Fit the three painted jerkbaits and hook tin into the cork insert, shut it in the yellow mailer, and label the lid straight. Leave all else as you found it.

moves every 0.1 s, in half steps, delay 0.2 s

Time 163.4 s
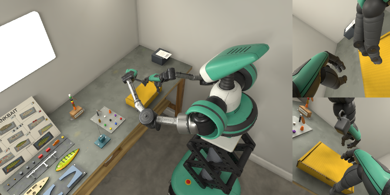C547 R500770533484599505418483555092t515492624i521596626m504601625r488598622l472594607e595768549 L466772556484594532472526408016t515469624i523438625m506438626r490460566l479461560e497741443

R599432554449480528500i500489500m500488500r500487500l500487501 L504498498494500496500
R604440566451482534500t500503498i500488500m500488500r500488500l500490500 L504498498494500496500
R603450578456488534500t500508499i500489500m500488500r500488500l499491499 L503502497491500495500
R598460587461494532500t500511500i500488500m500488500r500488500l500490500 L503504497491500495500
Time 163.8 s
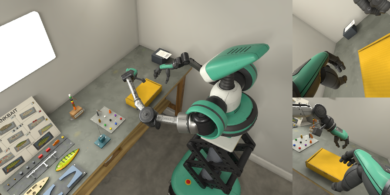C547 R517755541468590471414485548065t515504625i521582626m504586625r488583621l473581610e613772554 L466771556486595528473524407016t515469624i523438625m506438626r490460566l479461560e497740444

R590474599472502527500t500512500i500489500m500488500r500488500l500490500 L505506496490500496500
R580488607482508523500t500512500i500494500m500489500r500495500l500495500 L505508496489500494500
R566500615494514518500t500511500i500496500m500495500r500496500l500497500e539514468 L506508498489502494500
R555510620505518513500t500511500m500496500 L507508495489500494500
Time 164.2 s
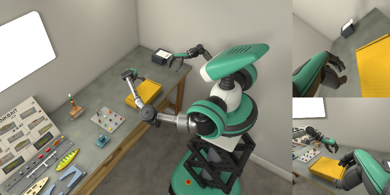C547 R537747559450571451417477551039t515515624i521567626m504571626r488568622l473569609e638777550 L467772555490597521474518405016t515469624i523438625m506438626r490460566l479461560e497738447

R541522622517524510500t500505499i500495499m500497499 L507508497491500493500
R528532623527528506500t500501500i500500499m500498500 L507508495491500493500
R517540621536530502500t500501500i500500499 L507506495491500493500
R507546619544532501500t501511498i500497499m500498499 L507504495491500495500
